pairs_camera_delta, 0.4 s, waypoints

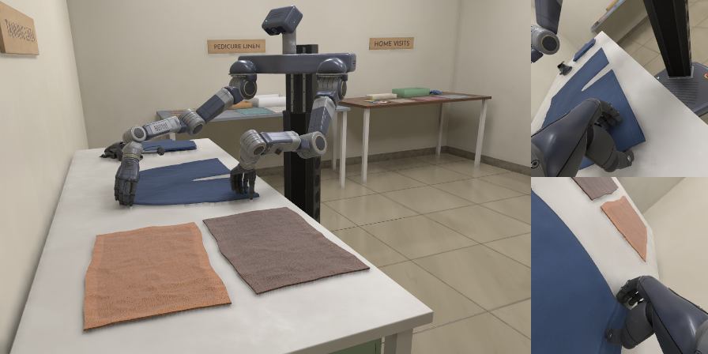R -484 79 1479, -18 95 24, 22 28 -94, 55, tips 15 12 124, 21 82 125, 4 82 125, -12 82 122, -27 85 109. L -65 58 1507, 2 96 28, 38 25 -89, 55, tips 15 -12 124, 21 -82 126, 4 -82 125, -12 -82 122, -27 -85 109. Base. Camera 1301, -3 -96 -28

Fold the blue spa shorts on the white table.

R: position x=-1 y=+2 z=+1 grip=-1 thumb thumb_x=+0 thumb_y=+0 thumb_z=+0 index index_x=+0 index_y=+0 index_z=+1 middle middle_x=+0 middle_y=+0 middle_z=+0 ring ring_x=+0 ring_y=+0 ring_z=+0 | L: position x=+0 y=+2 z=+0 grip=+1 thumb thumb_x=+0 thumb_y=+1 thumb_z=+0 index index_x=+0 index_y=-1 index_z=+0 ring ring_x=+0 ring_y=+0 ring_z=+0 | base forward=+0 left=+0 turn_left=+0.0
